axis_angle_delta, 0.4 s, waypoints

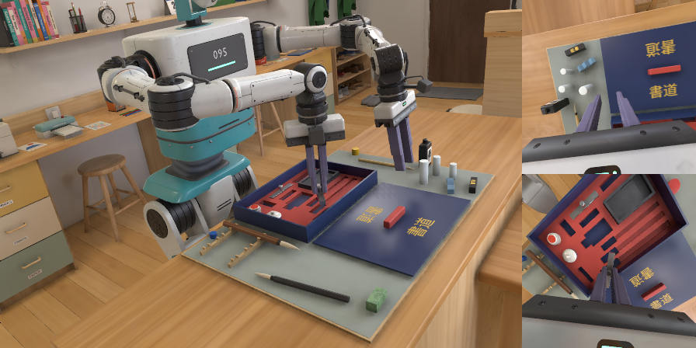R 453 -41 91, 0 0 -100, 73 68 0, 11. L 568 168 90, 12 6 -99, 0 -100 -6, 37. Base. Camera 1000 -792 554, -64 66 -41, 75 65 -14

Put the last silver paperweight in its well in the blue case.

right position: -9.6 8.8 -0.7; rotation: 0.01 0.00 -1.00 24.8; gripper: 0.0
left position: 12.0 6.7 -2.1; rotation: -0.12 -0.64 0.76 12.3
base: 0.0 0.0 0.0
